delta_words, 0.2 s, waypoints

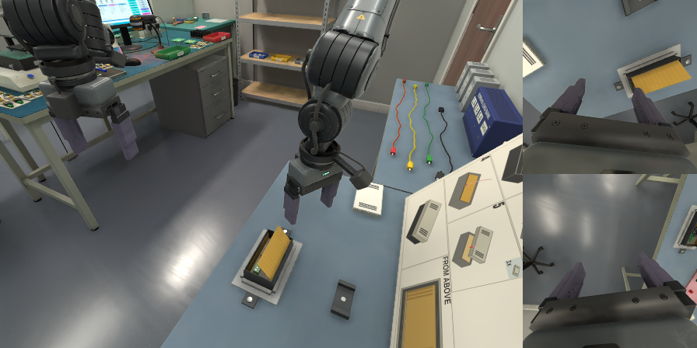R -285 263 405, 0 100 0, 98 0 -18, 94. L 101 395 383, 0 100 0, -86 0 -51, 84. Base. Camera 493, 0 62 78, 100 -1 0

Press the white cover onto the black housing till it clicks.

R right 0 L right 130 down 20 away 90 cw 46 B500500500
